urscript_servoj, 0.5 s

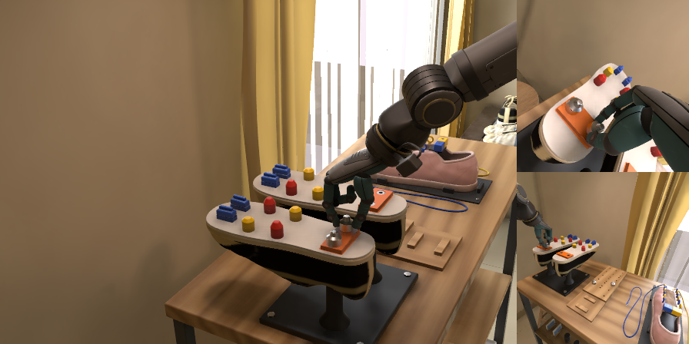R joints -49 9 -24 113 -16 24 32, 479 185 182, -1 1 -100, 99 13 -1, 6, tips 13 27 104, 15 55 106, 5 37 53. Torso joints 582. Base. Camera 168 875 612, 50 -76 -42, -85 -53 -6
servoj([-0.8465, 0.1644, -0.4172, 1.9774, -0.2862, 0.4216, 0.5555])
rq_move(235)
set_thumb([0.013, 0.027, 0.104])
set_index([0.015, 0.055, 0.106])
set_middle([0.005, 0.037, 0.053])
set_torso([0.582])
set_base([0.000, 0.000, 0.0000])

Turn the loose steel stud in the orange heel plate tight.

servoj([-1.1140, 0.5712, -0.6371, 1.5086, -0.3427, 1.2112, 1.7419])
rq_move(255)
set_thumb([0.017, 0.044, 0.098])
set_index([0.016, 0.036, 0.099])
set_middle([0.005, 0.037, 0.052])
set_base([0.000, 0.000, 0.0002])
